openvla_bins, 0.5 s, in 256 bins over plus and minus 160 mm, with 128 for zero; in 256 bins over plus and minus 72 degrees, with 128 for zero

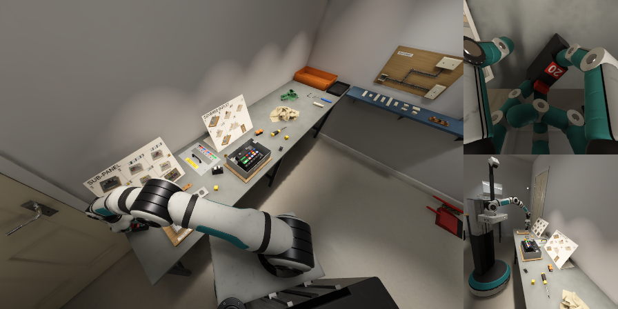R -512 369 795, 0 64 77, -15 76 -63, 49, tips 0 -61 147, 41 -13 148, -12 -17 93, -9 12 150, -14 -5 149. Base. Camera 921, 0 -64 -77

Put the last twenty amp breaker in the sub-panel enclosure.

139 71 72 128 132 133 54 128 128 128 128 128 128 128 128 128 128 128 128 128 128 128 128 128 128
